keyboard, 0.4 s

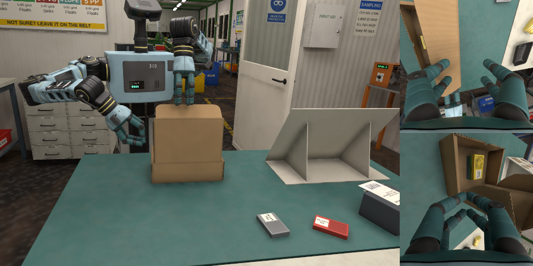R -182 339 864, 66 75 10, 74 -67 11, 0, tips 18 -6 131, 19 6 131, -19 7 131, -19 -6 131. L -42 200 853, 4 96 -27, 15 -27 -95, 58, tips 19 37 131, 19 -37 131, -19 -37 131, -19 37 131. Base. Camera 1347, 1 34 94, 100 -4 0

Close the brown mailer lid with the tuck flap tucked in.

R> d6 f3 w5 l2 thumb 0 -1 0 L> a1 f17 w9 i3 j1
